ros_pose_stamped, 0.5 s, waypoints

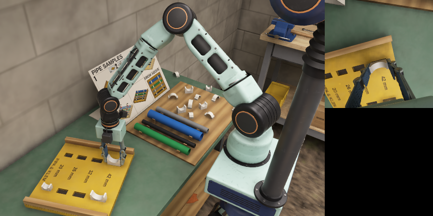R 489 116 52, 0 0 -100, -95 -31 0, 53. Base. Camera -70 749 943, 38 -69 -61, -87 -50 2
pose: {position: {x: 0.4893, y: 0.1156, z: 0.0525}, orientation: {x: -0.808, y: 0.589, z: 0.000, w: 0.000}}
gripper: {position: 0.0530}
base: {forward: 0.0000, left: 0.0000, turn_left: 0.000}

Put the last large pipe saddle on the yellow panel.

pose: {position: {x: 0.4891, y: 0.1152, z: 0.0424}, orientation: {x: -0.806, y: 0.591, z: -0.001, w: 0.000}}
gripper: {position: 0.0442}
base: {forward: 0.0000, left: 0.0005, turn_left: 0.000}
